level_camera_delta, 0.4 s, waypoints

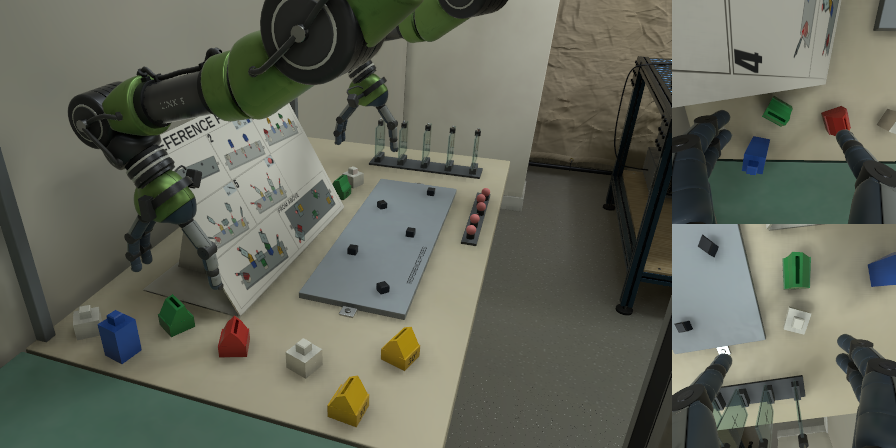R 69 446 1249, -1 100 1, -91 -1 40, 116, tips 0 -67 146, 12 66 147, -12 66 147. L -234 446 703, 0 100 3, 91 1 -41, 117, tips 0 68 146, 12 -66 147, -12 -66 147. Base. Camera 550, 0 47 88, 100 0 0

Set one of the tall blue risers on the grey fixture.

R456491514520442508468t500517500i500483500m500483500 L464491463529446503468t500483500i500517500m500517500 B500500500
